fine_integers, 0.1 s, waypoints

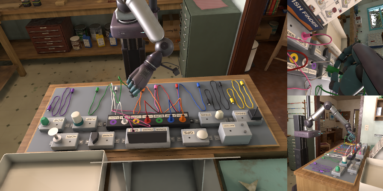R 629 37 1087, -13 -56 -82, 93 -35 9, 3, tips 15 34 107, 18 58 109, 6 45 63, -10 43 56, -22 42 50. Base. Camera 1314 123 1708, -73 -4 -68, 0 100 -6
62894,3710,108689,22091,14876,-6153,279,1510,3361,10673,1822,5764,10883,646,4515,6269,-1033,4292,5566,-2203,4204,5049,0,0,0

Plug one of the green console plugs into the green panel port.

65221,10826,106140,18188,16212,-7414,0,1510,4261,10173,2022,4664,10183,648,4520,6265,-1067,4232,5633,-2161,4204,5048,-67,-28,0
